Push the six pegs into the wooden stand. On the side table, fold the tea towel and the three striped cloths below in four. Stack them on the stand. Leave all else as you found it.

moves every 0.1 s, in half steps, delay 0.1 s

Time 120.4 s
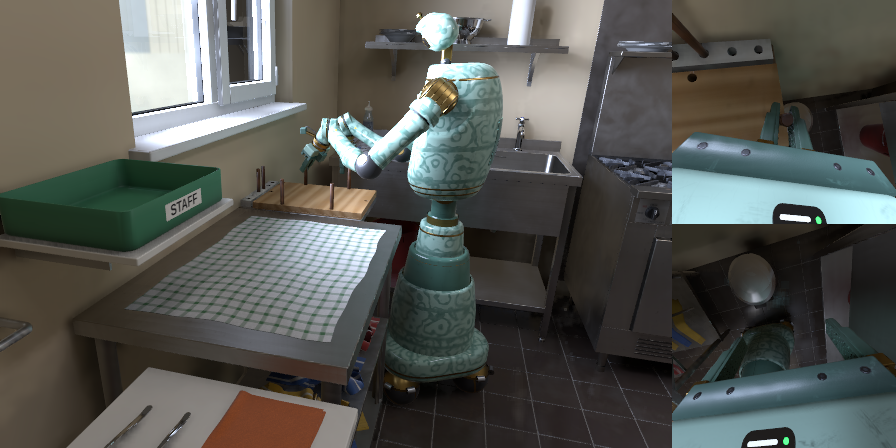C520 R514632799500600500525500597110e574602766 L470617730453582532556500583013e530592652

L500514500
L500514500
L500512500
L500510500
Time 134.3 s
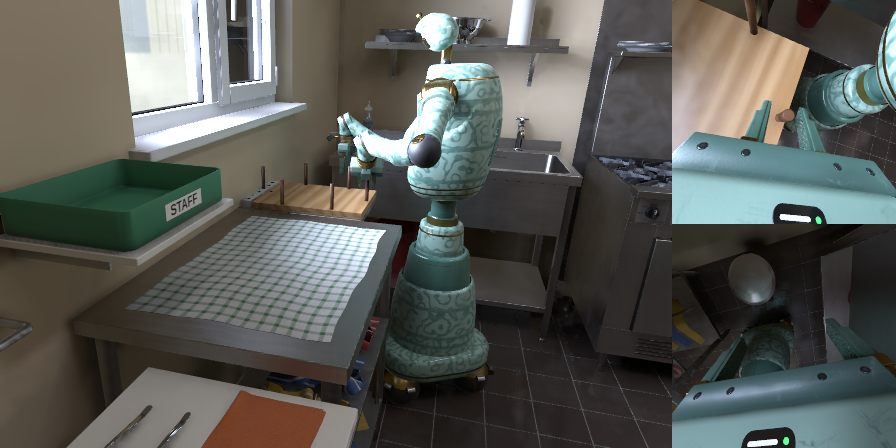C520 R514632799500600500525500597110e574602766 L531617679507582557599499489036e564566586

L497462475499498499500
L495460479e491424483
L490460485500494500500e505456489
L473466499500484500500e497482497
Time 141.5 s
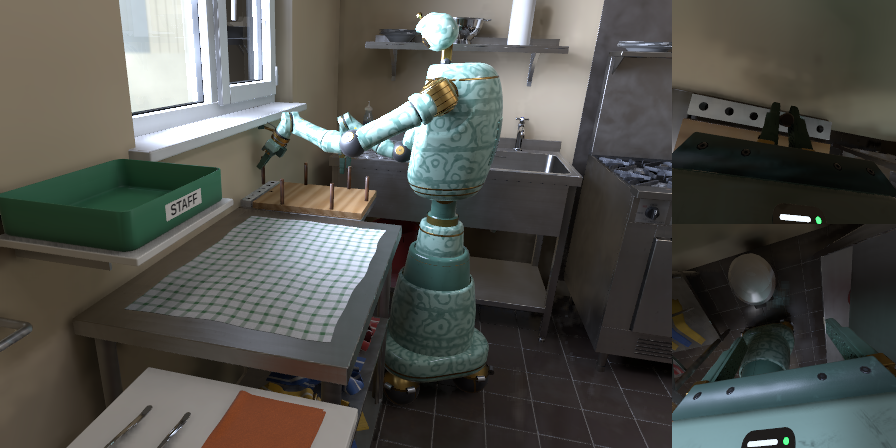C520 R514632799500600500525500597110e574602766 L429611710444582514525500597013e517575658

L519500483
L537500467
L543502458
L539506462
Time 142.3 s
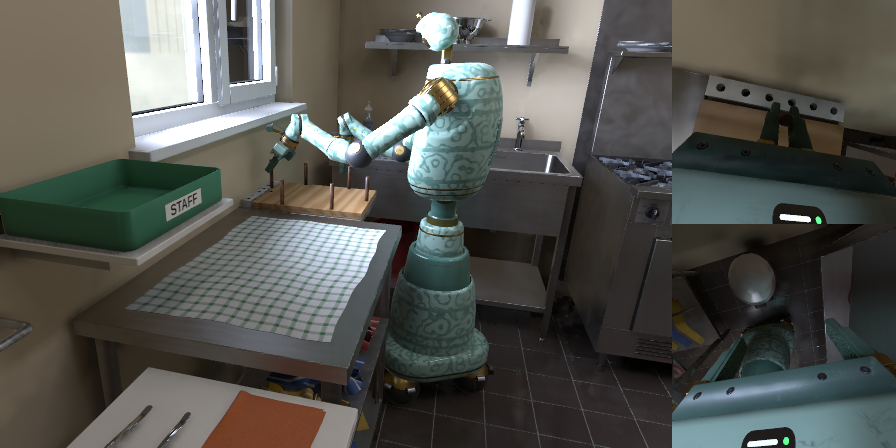C520 R514632799500600500525500597110e574602766 L438612702444582515525500597013e522582647

L500500500
L499504499500498500500
L499508499
L499510499501500501500
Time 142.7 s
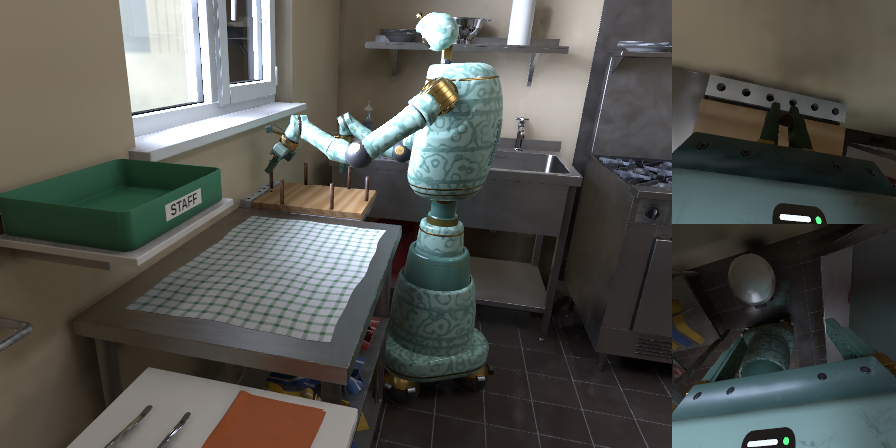C520 R514632799500600500525500597110e574602766 L438613702444582514524500597013e522582647

L500510500501500501500
L501510499
L503508500
L500508500
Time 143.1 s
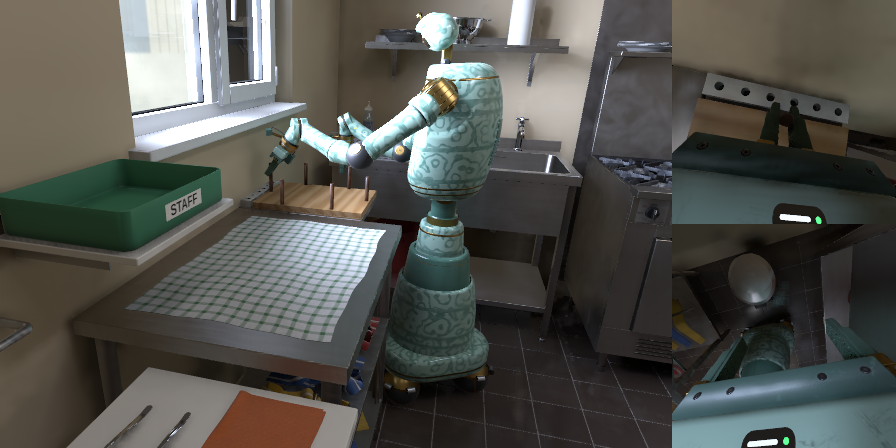C520 R514632799500600500525500597110e574602766 L438615701444581514524500597013e522583647

L500506500
hold
L501500499
L501500499
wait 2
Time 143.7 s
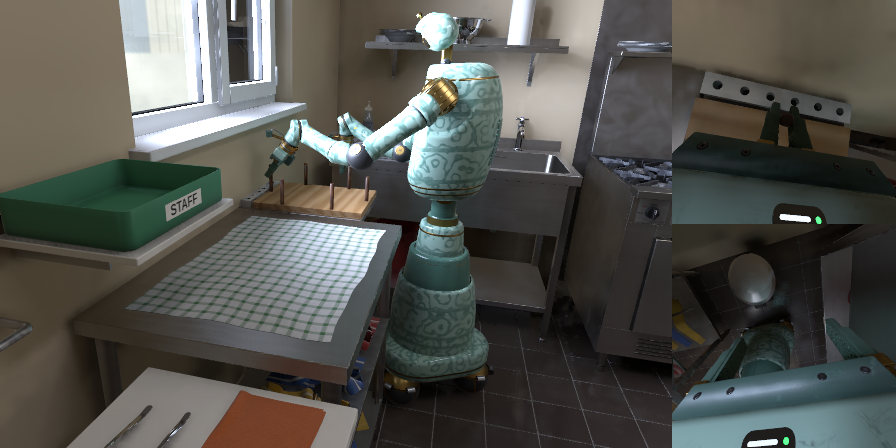C520 R514632799500600500525500597110e574602766 L438616701444581515524500597013e523583647

L500502500
L500506500
L501510501
L503512500
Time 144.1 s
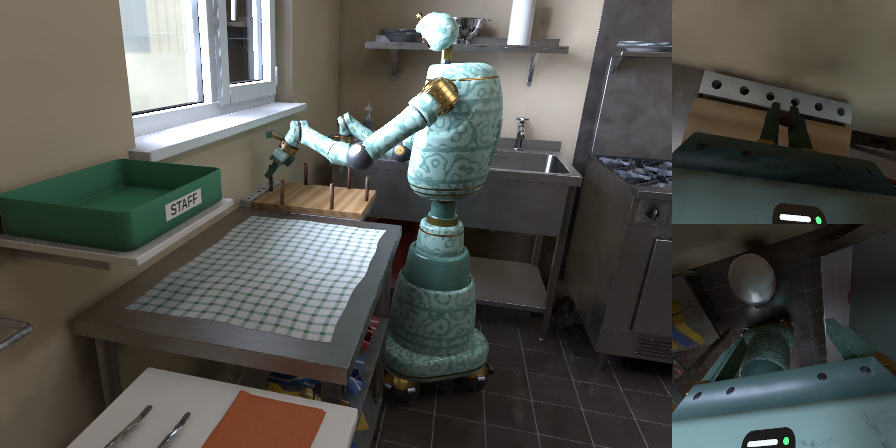C520 R514632800500600500525500597110e574602766 L438618701444581514524500597013e523583647

L501514499
L501514499
L500510500
L500508500
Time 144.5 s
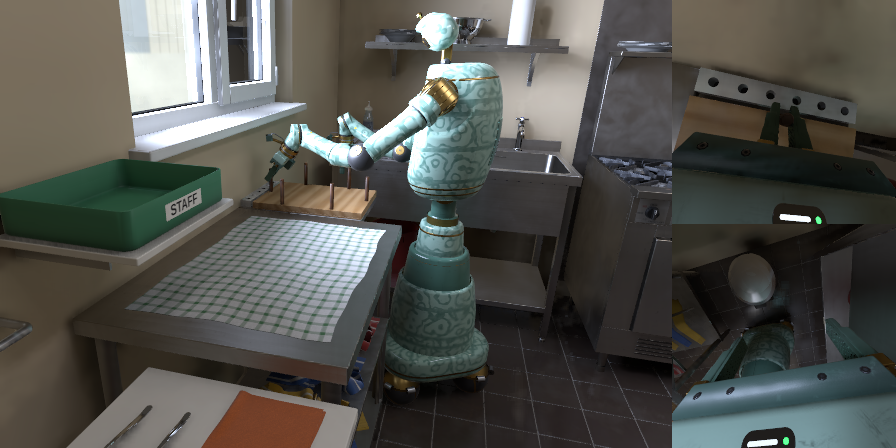C520 R514632799500600500525500597110e574602766 L438620701444581515525500597013e523584647

hold
hold
L500504500
L501500499
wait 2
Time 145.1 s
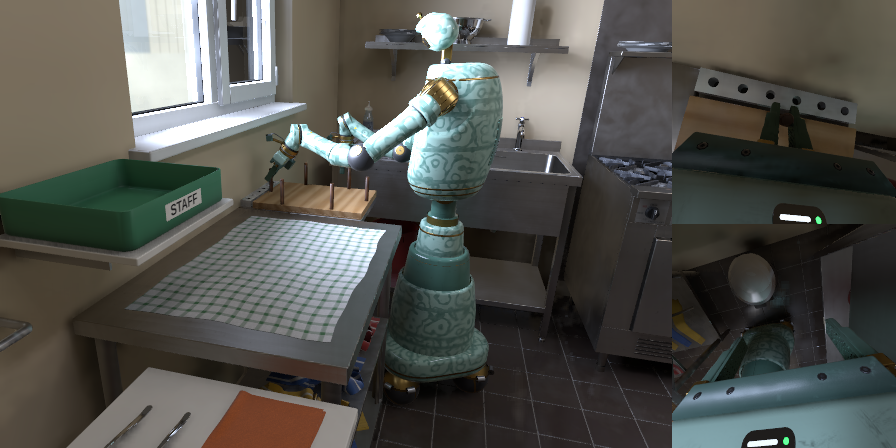C520 R514632800500600500525500597110e574602766 L438620701444581515525500597013e523584647

hold
L500500500500500500527
hold
hold
hold
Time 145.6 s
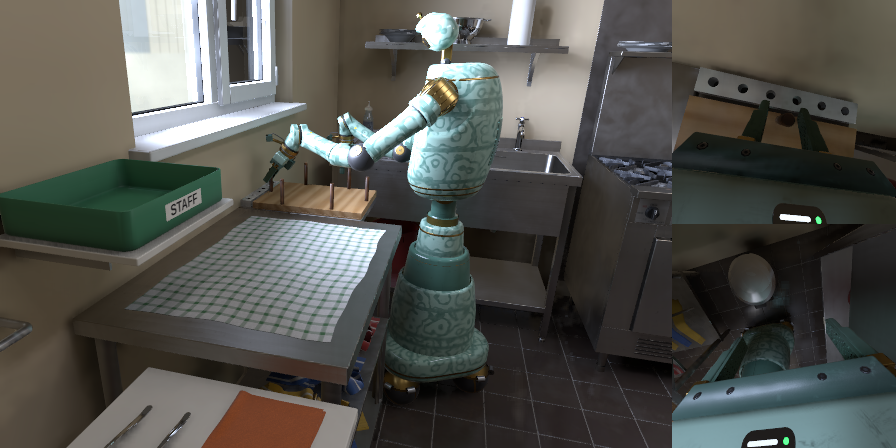C520 R514632799500600500525500597110e574602766 L438620701444581515525500597040e523584647

hold
hold
hold
hold
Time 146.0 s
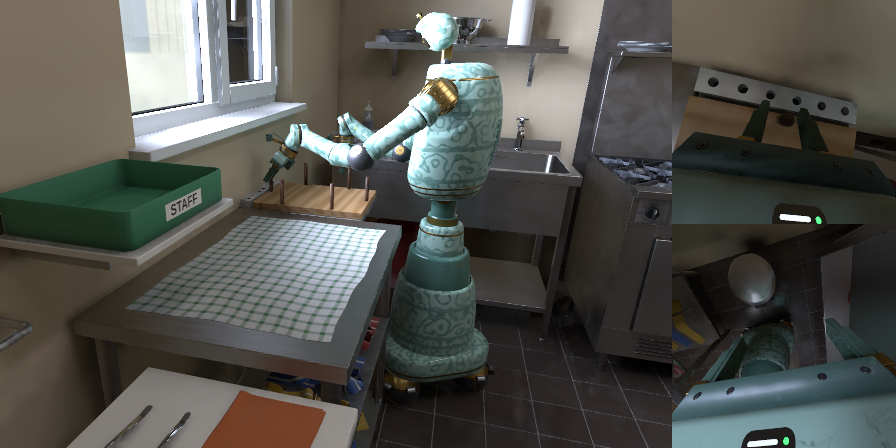C520 R514632799500600500525500597110e574602766 L438620701444581515525500597040e523584647

Re510508527
Re520514555
Re523514566
Re520508566
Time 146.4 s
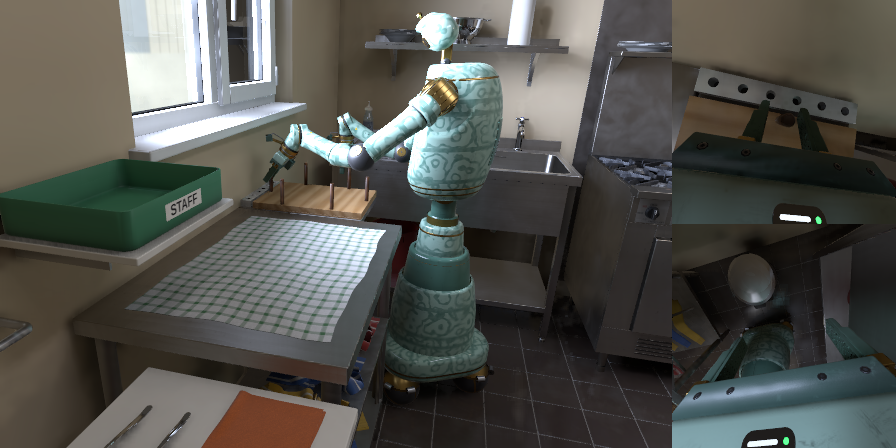C520 R514632799500600501525499597110e576603772 L438620701444581515525500597040e523584647

R497496500499500501500e516502570 L504494498
R489480500500498506500e515486609 L513478495
R499474499499498501500e517468644 L525460494
R511470500497500497500e511460621 L542444491500502497500
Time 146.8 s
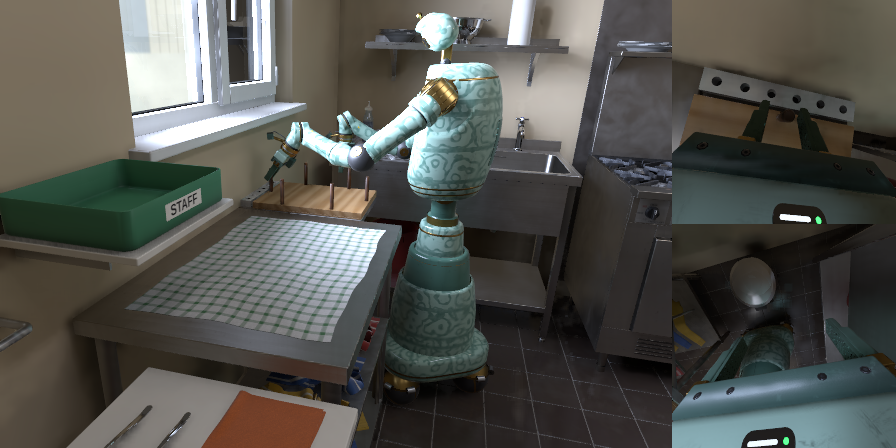C520 R513630799498600502525499597110e580603790 L439618701444581515524500597040e524584646

R511460500497500500500e503468572 L555436486498504496500
R508454497499494504500 L558442480496514493500
R510458496500490508500 L559456476493522487500e499484458
R515464495499490510500 L559466470493526485500
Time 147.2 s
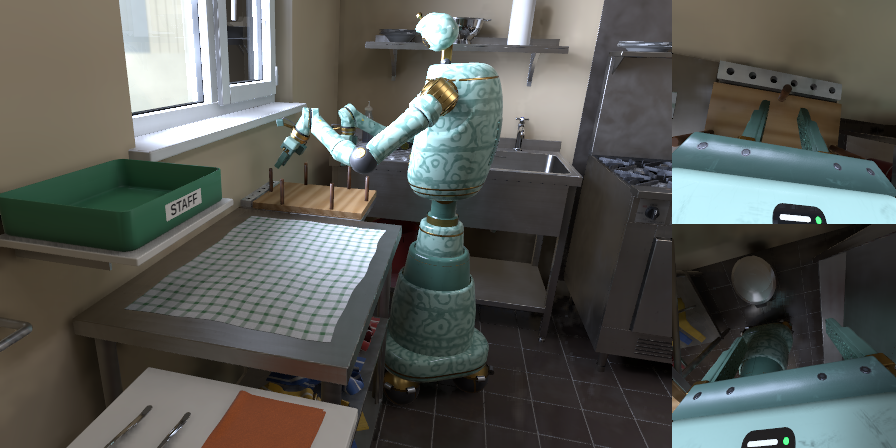C520 R515622799497600502522499598110e582596808 L451605697448583517531500595040e525584639

R520466494499490510500 L556468465493526485500
R522466494502490510500 L556472459491526483500
R525470494502490510500 L554476458491528483500
R522472494502488510500 L550482459491528483500
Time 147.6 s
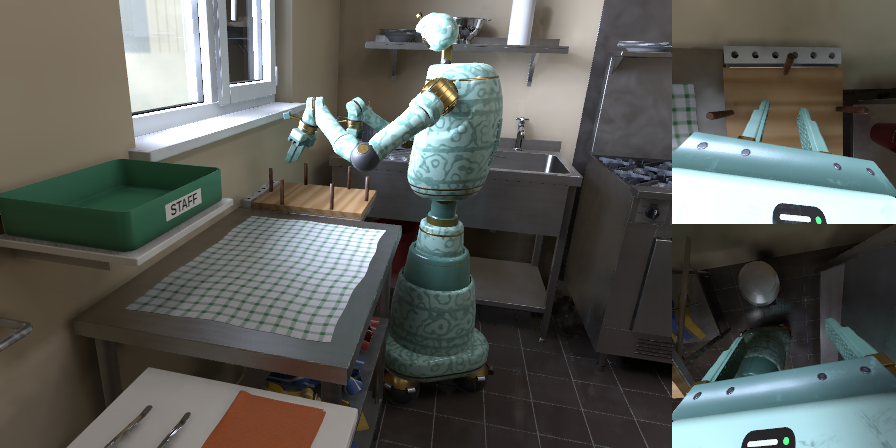C520 R518615798490599502516500599110e585595813 L461599691459589520546501589040e525580629

R518474495500488508493 L546488464493526485500
R514476497500490506500 L543494469493526487500
R513478495500492506484 L542498471491528489500e511488471
R511480497500492506500 L540500472491530492500
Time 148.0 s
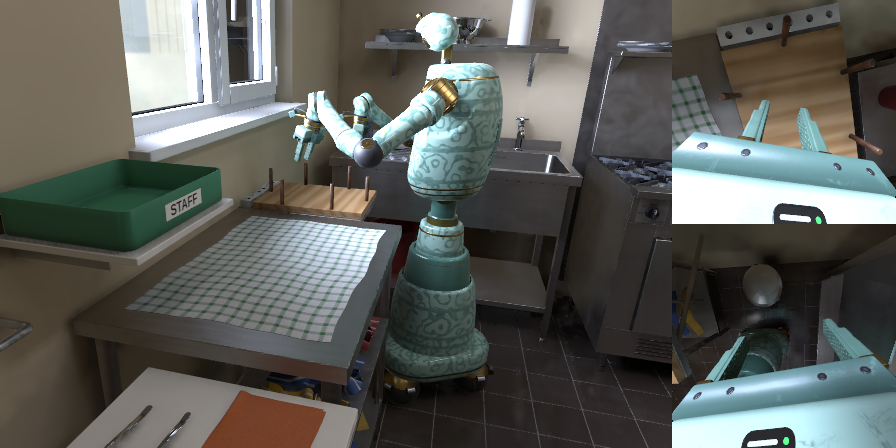C520 R523609797483599501507500600094e589594817 L472596682473594522565501576040e527575619

R511480500500490503490 L538502475493530493500
R510480501499490501500 L536502474491530495500
R508480500499492501491 L535500475491530495500
R510482498500492503500 L533500477491530495500
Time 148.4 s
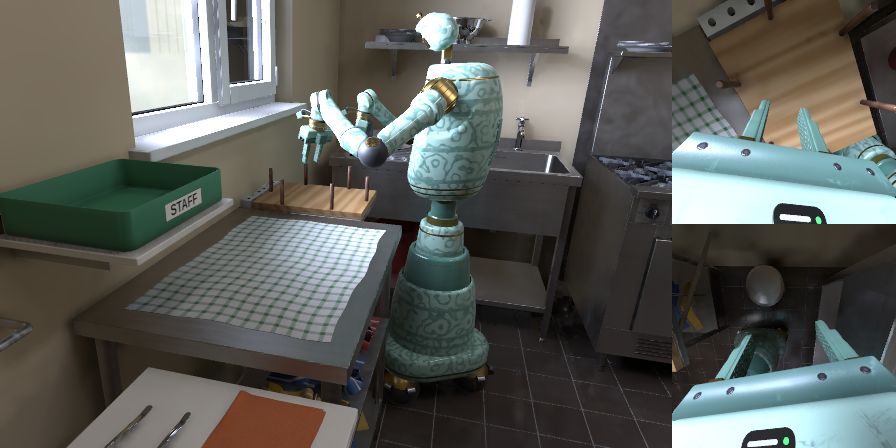C520 R525605797480598499500500600075e591592820 L480596676482596521581503559040e530573613

R510482501500492503491 L533500477491528495500
R509482503500492503500 L532500475491528495500
R509484503500492503490 L531500477491530495497
R507486504500490503500 L528500480493530496500e510494487
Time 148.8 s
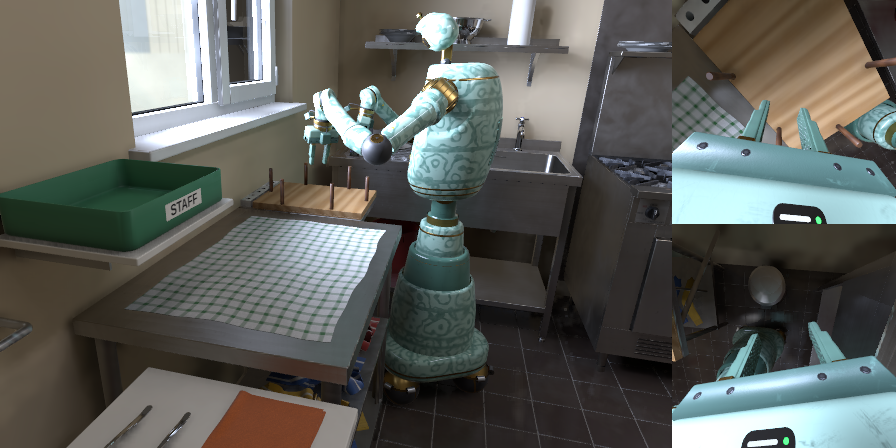C520 R527601797478598499494500600056e591590823 L487596671489598518592503540040e532570608

R507486504500490503491 L526500481493528496500e508496488
R506488503500492503500 L525500482491528495500
R504488504500492503493 L522500483490528496500
R503490506499492501500 L518500484491526497500
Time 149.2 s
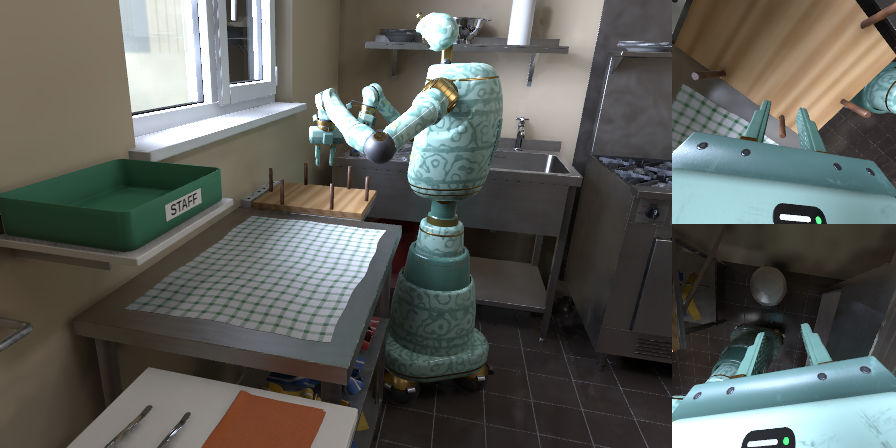C520 R528598798476597497487500599040e593589824 L493596667496599513598501519037e534568605

R504492504499494501496 L517500488494522497500
R503496503500496503500 L511500491496516496500
R500498503500496503500 L507498493497512497500
L504498496499508499500
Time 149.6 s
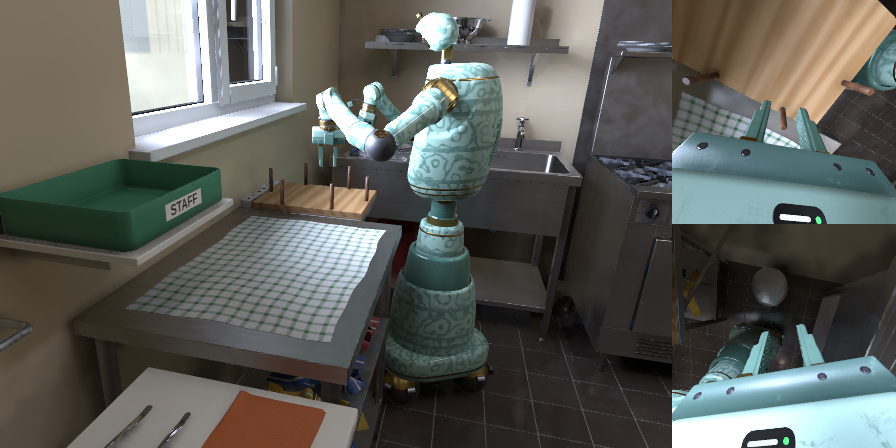C520 R529597799474597495482500598036e593589825 L496597665500600510600500504037e534566603

hold
R503498500
hold
L501500501
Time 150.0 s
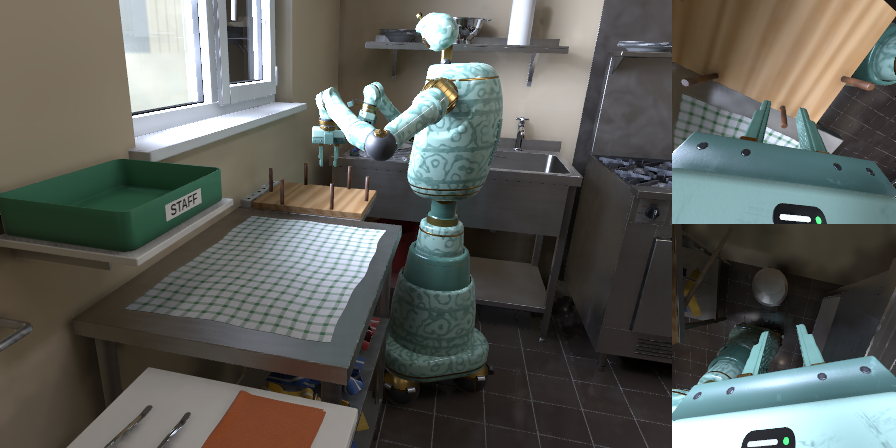C520 R529597799474596495482500598036e594589825 L496596664500600509600500501037e534565603

R500500500 B497502500
B492507500
B486511500
B480515501
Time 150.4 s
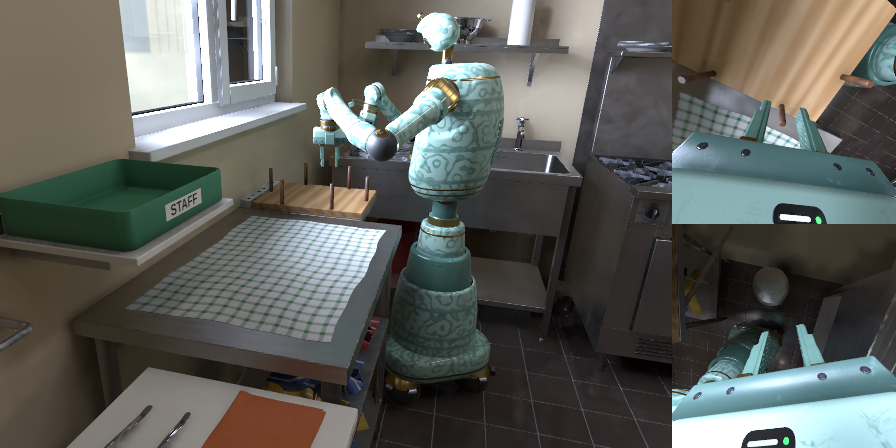C520 R530597797474597495482500598036e595589823 L497597662501600509600499501037e536566601

B475520501
B471523501
B467526501
B464529501
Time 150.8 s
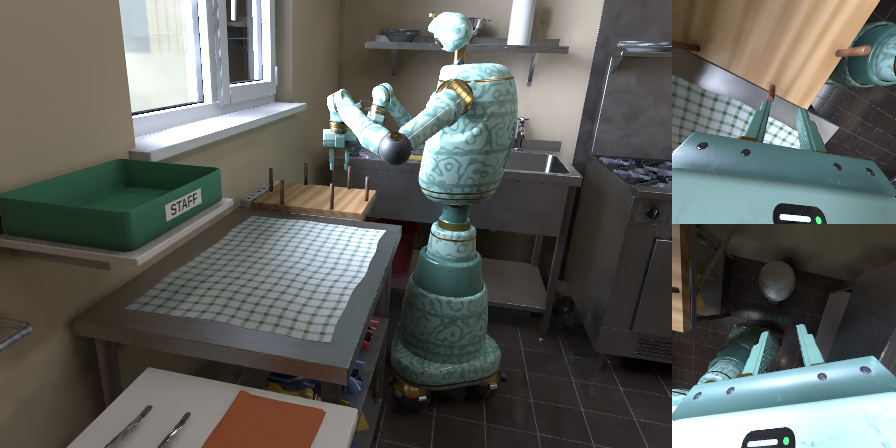C520 R539597785474597495481500598036e603589813 L507597650500600509600499502037e544566591

B462530501
B460531501
B460532501
B460531501
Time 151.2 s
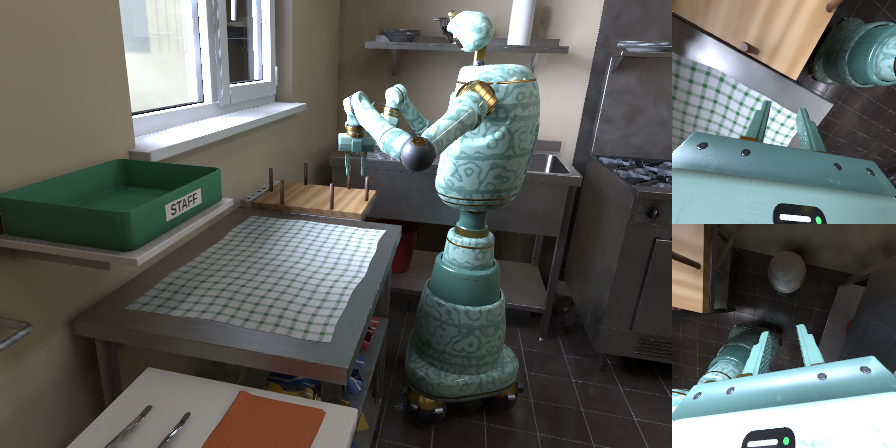C520 R552597767474597495481500598036e615589796 L520597633500600509600499502037e557566574

B462530501
B464529501
B467526501
B471522501
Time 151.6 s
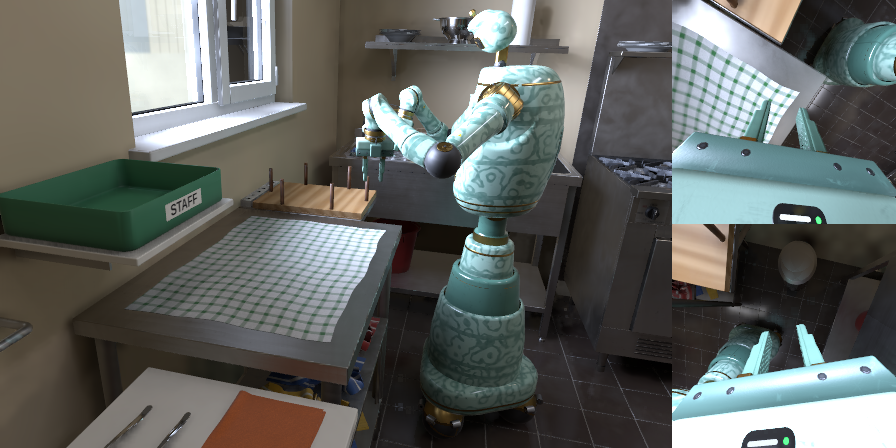C520 R564597750474596495481500598036e627589779 L532597616500600509600500502037e570566557

B476519501
B481515501
B486511501
B492506500
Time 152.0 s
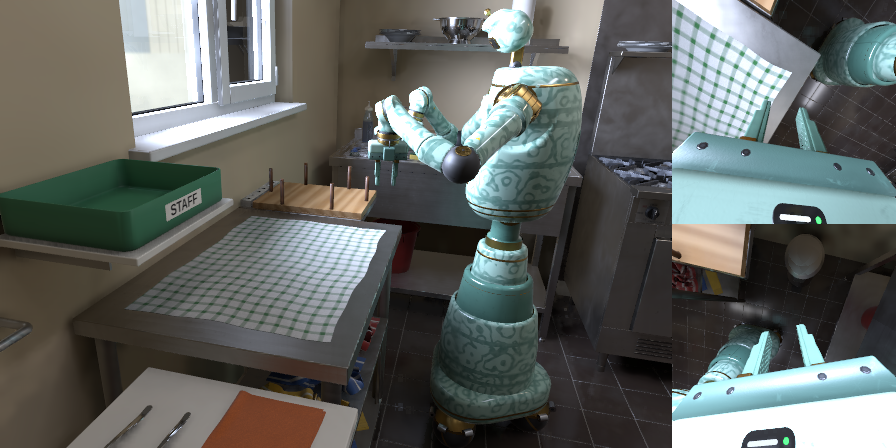C520 R571597740474596495481500598036e635589768 L540597605500600509600500502037e579566546

B498503500
B500504500
B501509500
B501514500
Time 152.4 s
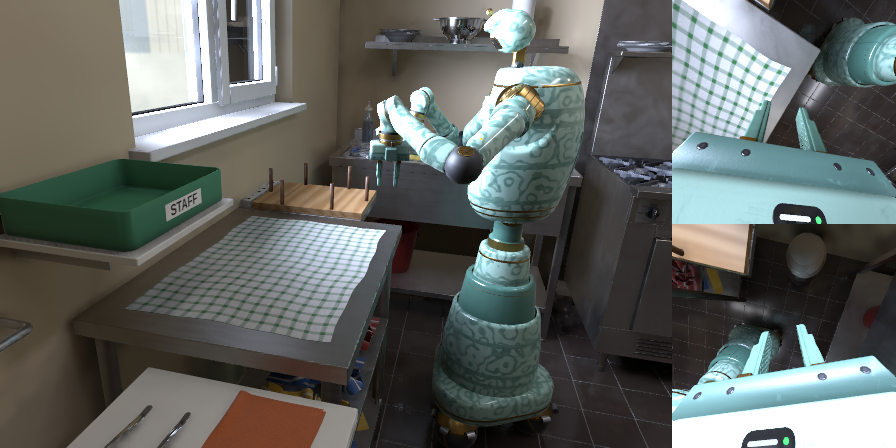C520 R572597739474597495481500598036e637589765 L541597604500600509600499502037e580566543

B500519500
B500524500
B501529500
B501534500
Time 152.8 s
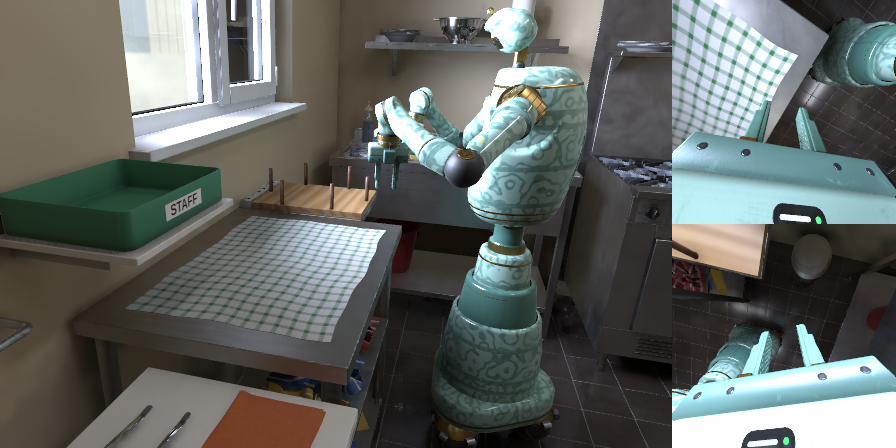C520 R569597729474596495481500598036e635589757 L538596595500600509600500503037e578566535

B501538500
B501542500
B501545500
B501548500
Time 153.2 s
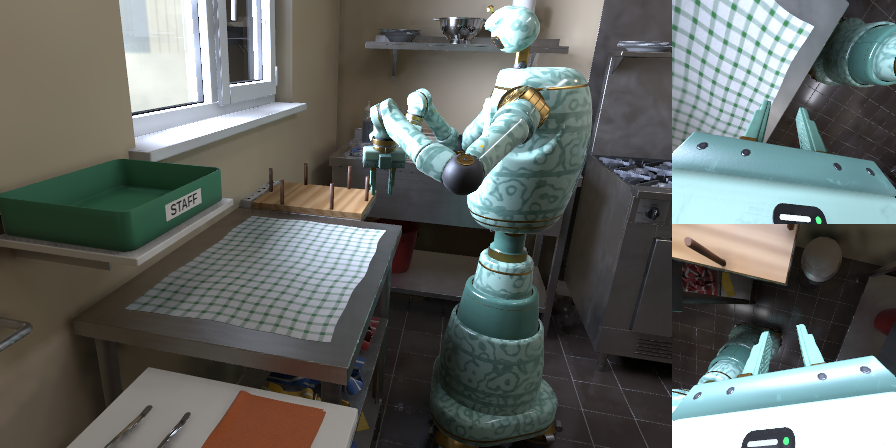C520 R565597713474596495481500598036e630589742 L534596578500600509600500503037e574566519

B501551500
B501554500
B501556500
B501558500
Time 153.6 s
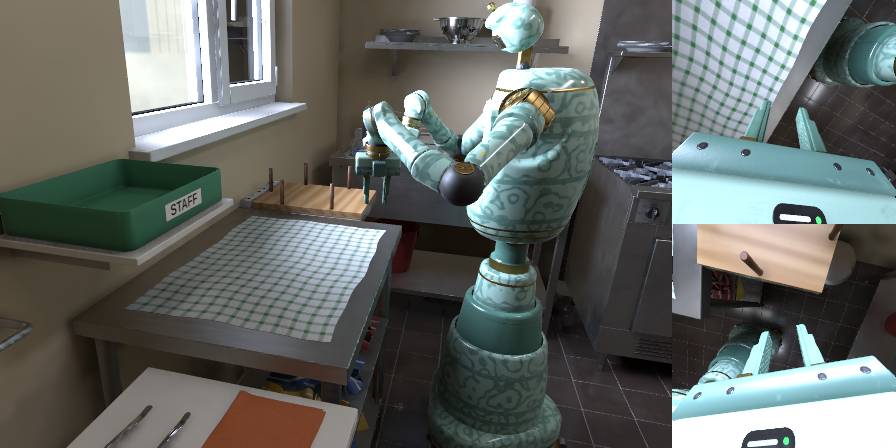C520 R559597691474596495481500598036e624589720 L528597556500600509600500503037e568566498

B501559500
B501559500
B501559500
B501558500
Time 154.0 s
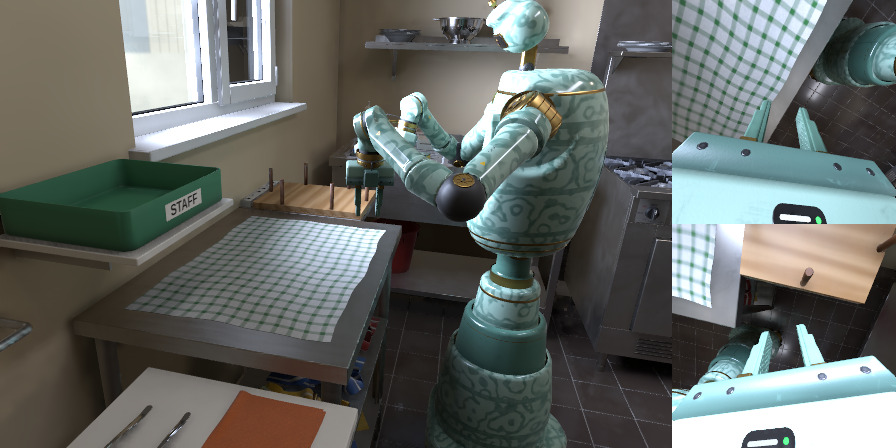C520 R552597666474597495481500598036e618589696 L521597531500600509600500502037e561566473

B501558500
B501558500
B501556500
B501553500
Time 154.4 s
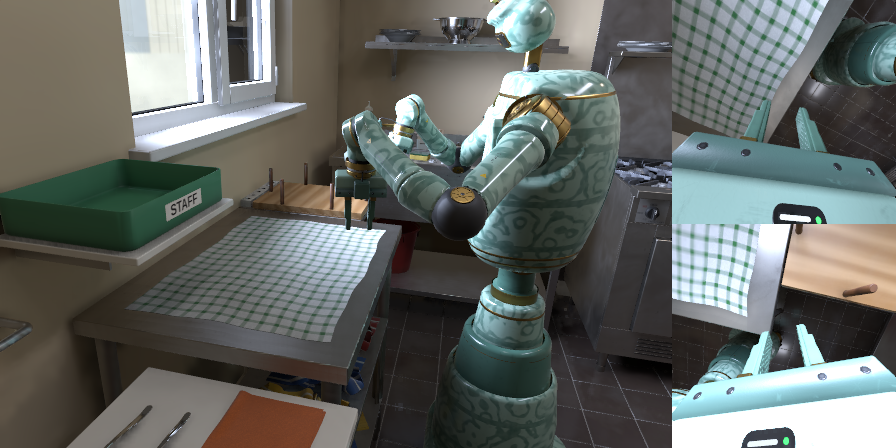C520 R545597641474597495481500598036e611589671 L514597506500600509600499503037e555566449

B500550500
B500548500
B501545500
B501541500
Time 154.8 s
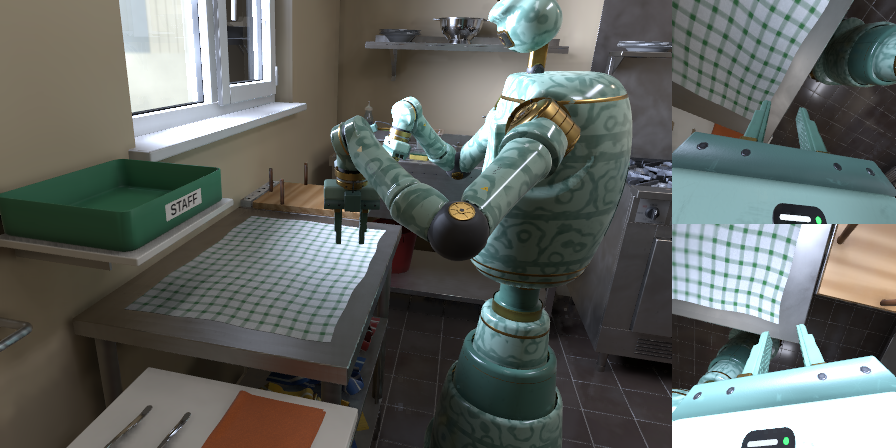C520 R540597620474596495481500598036e605589650 L509596486500600509600500502037e549566427

B501536500
B501532500
B500528500
B500524500
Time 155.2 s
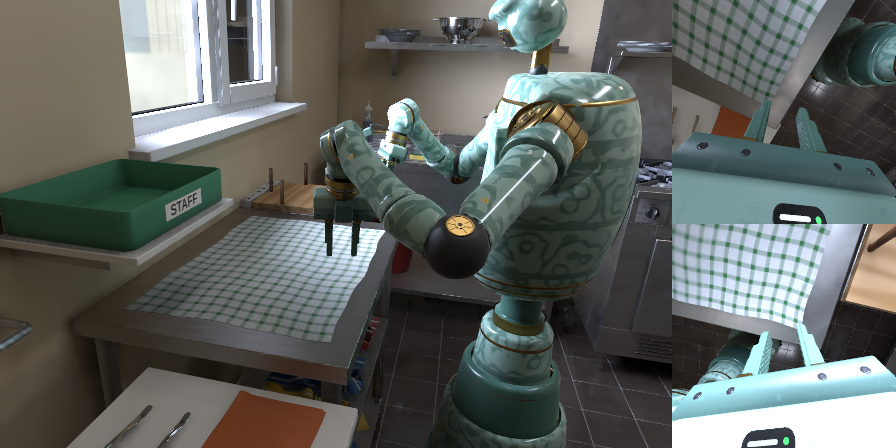C520 R536597606474597495481500598036e601589634 L505597471500600509600499502037e544566411

B500519500
B500513500
B500508500
hold
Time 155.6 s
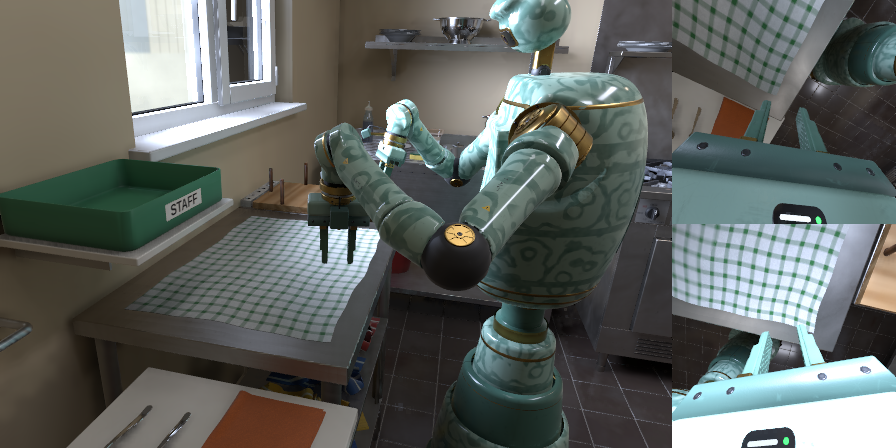C520 R534597598474597495481500598036e599589626 L503597463500600509600499502037e542566403

hold
hold
hold
R499498501503498503500
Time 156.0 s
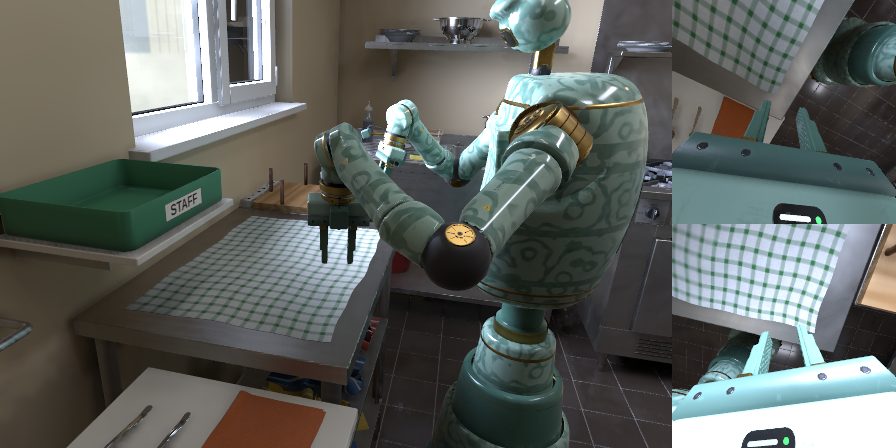C520 R534597598474597495481500598036e599589625 L503597463500600509600499502037e542566402

R494498506507492504500
R492498512511488505500
R488496516517482508500
R485494519521478509500
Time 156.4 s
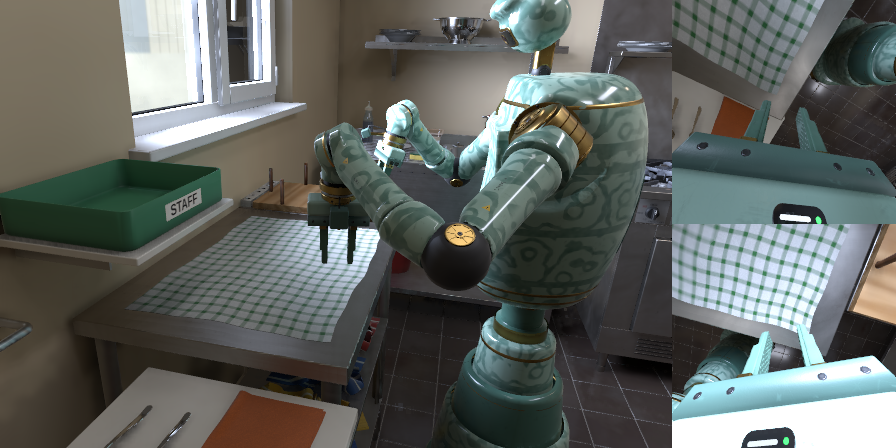C520 R533596600471596499474493596036e599589625 L503597463500600509600499502037e542566402

R482492522527474512500
R478490523531468513500e504492510
R472486523536462515500e505488513
R468480525540458516500
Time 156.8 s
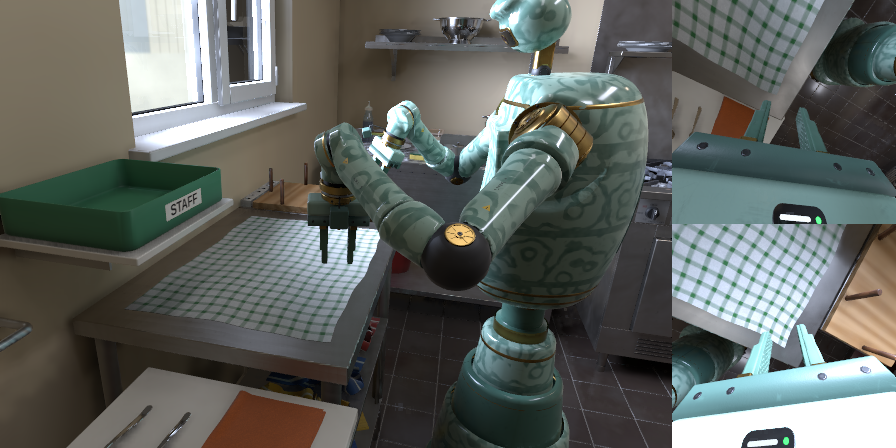C520 R528595605462592512455470584036e599588627 L503597463500600509600500502037e542566403

R465474525547456517500
R461468521553452517500e503488514
R458460515556448517500e505484515
R458454507561444517500e507486515
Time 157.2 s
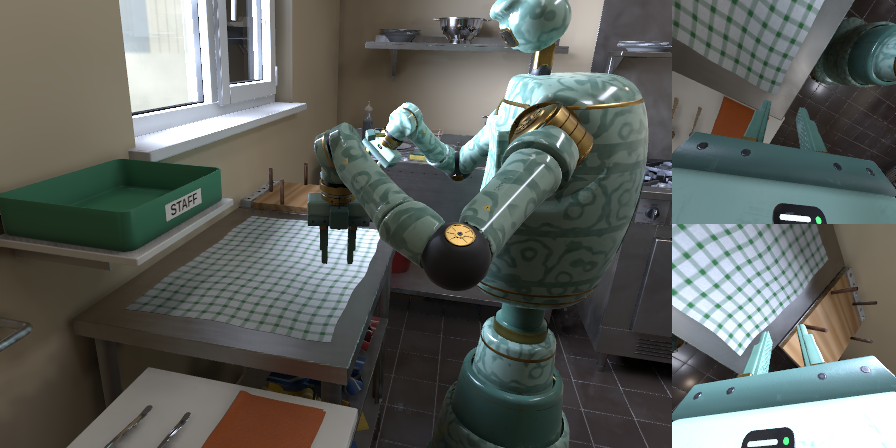C520 R520589610445579527437439547036e600585630 L503597463500600509600499502037e542566403

R456448500565440518500e507486515
R456444488571438518500e509486517
R460440475577438518500e510484515
R464436463583436521500e512482517
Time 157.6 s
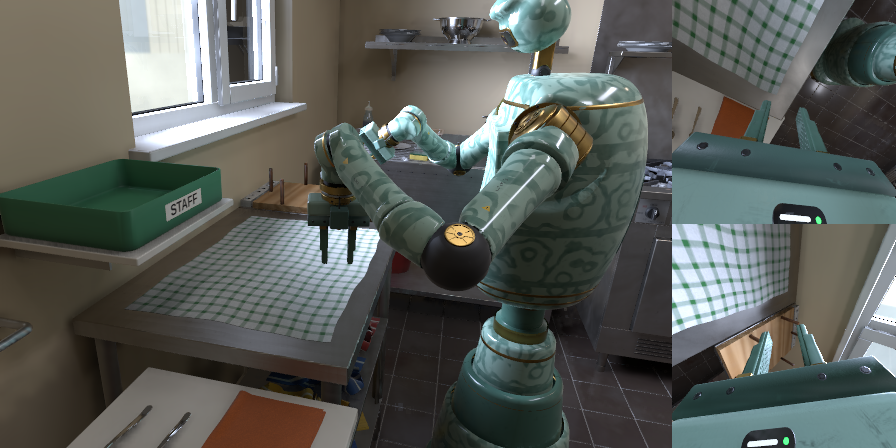C520 R511579609425558532436424490036e601581633 L503597463500600509600499502037e542566402

R471436447585436524500e515482517
R477440434587436525500
R487442421590436528500
R499448414590440531500
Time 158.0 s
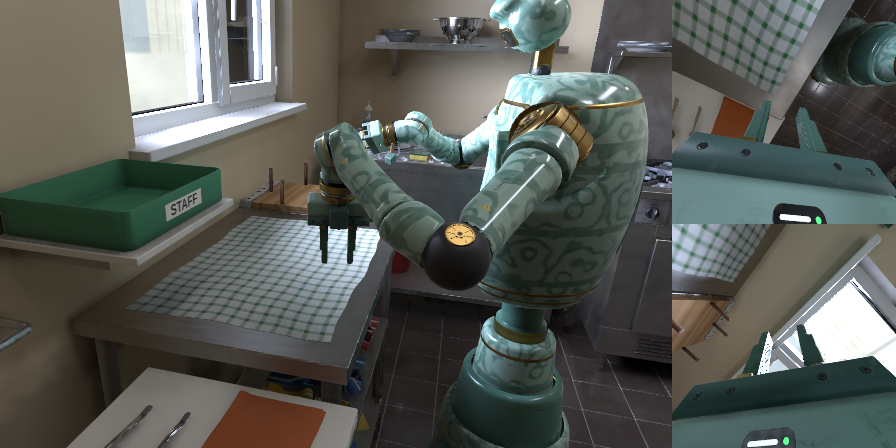C520 R504564597404524516474453416036e603577637 L503597463500600509600499502037e542565402

R511456408591442535500e519482515
R521466406590444539500e521486512
R530480407586448543500e523490511
R540494411582450545500e524492509
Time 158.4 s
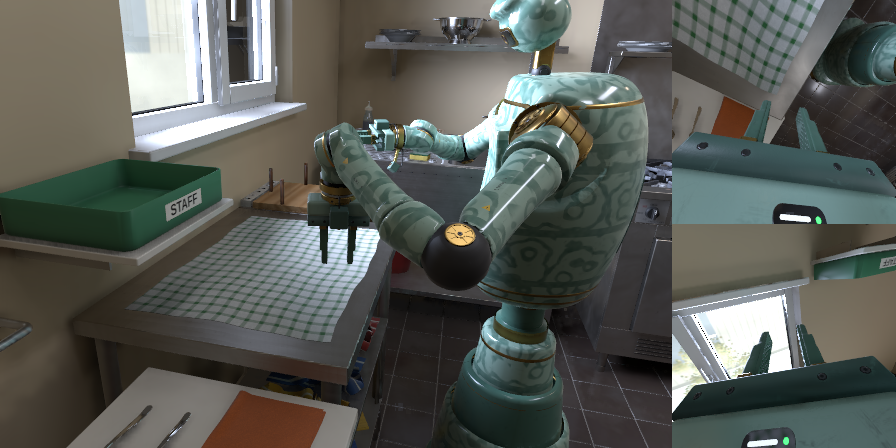C520 R506556577402499481518518403036e606573640 L503597463500600509600499502037e542566402

R548510415579452548500
R553526421575454549500
R561540428572452549500
R566548433569450549500
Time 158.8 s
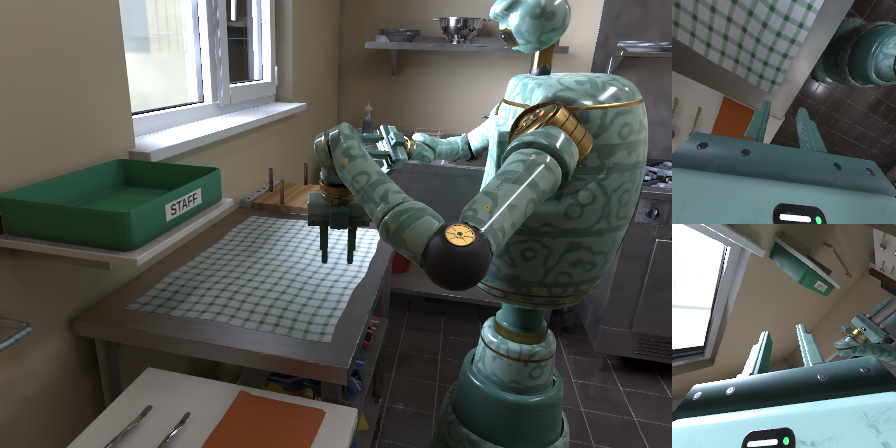C520 R517559559417488445529575441036e611572641 L503597463500600509600499502037e542566402

R569554442566450547500
R568556452563448547500e507498501
R567554465559448545500e500496500
R563552477555448544500
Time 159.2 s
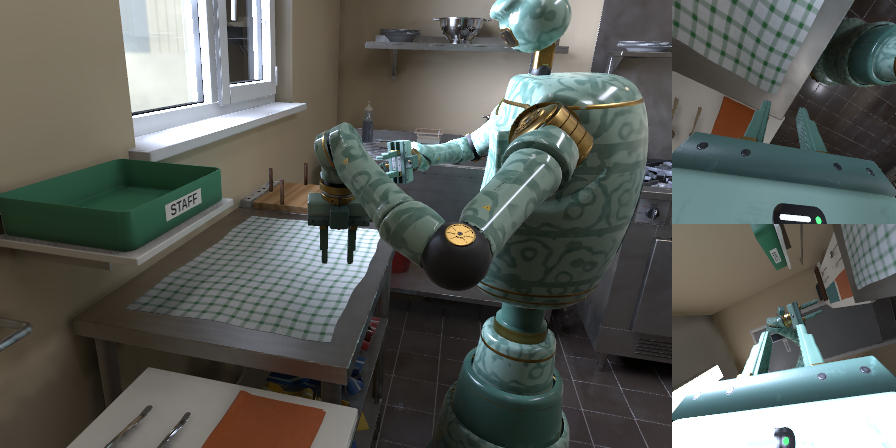C520 R531571547447499415509599493036e614572642 L503596463500600509600500502037e542566402

R556550493553448543500
R550548506552448541500e482492502
R540548522552450538500e480494500
R530546535552452536500e480494500
